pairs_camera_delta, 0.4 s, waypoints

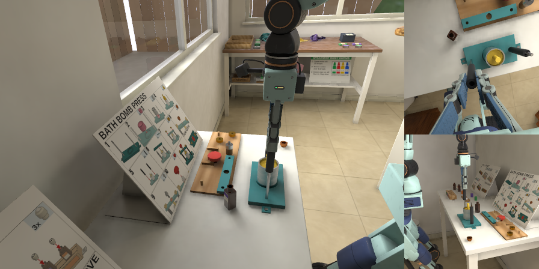R 170 15 607, 5 86 51, 22 -51 83, 18. Base. Camera 533, -5 -86 -50

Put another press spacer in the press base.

position x=+3 y=+43 z=+25 rotation rx=+0.1 ry=-0.1 rz=+0.1 grip=-17 | base forward=+0 left=+0 turn_left=+0.0
